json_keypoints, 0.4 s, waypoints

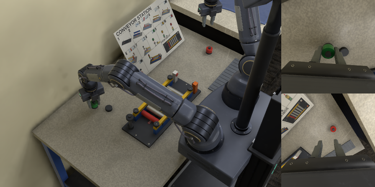R 428 -423 217, 0 0 -100, -55 -84 0, 34. L 619 256 55, 1 0 -100, -37 -93 -1, 35. Base. Camera -293 905 1447, 43 -47 -77, -76 -65 -3
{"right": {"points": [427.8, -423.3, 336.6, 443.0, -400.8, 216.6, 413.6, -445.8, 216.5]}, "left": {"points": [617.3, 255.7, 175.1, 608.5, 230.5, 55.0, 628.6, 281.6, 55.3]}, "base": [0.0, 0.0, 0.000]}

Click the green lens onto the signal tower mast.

{"right": {"points": [428.0, -423.5, 336.5, 443.2, -400.9, 216.6, 413.8, -445.9, 216.4]}, "left": {"points": [516.8, 160.5, 263.9, 513.3, 151.8, 143.9, 521.0, 170.5, 144.0]}, "base": [-0.1, 0.1, 0.000]}
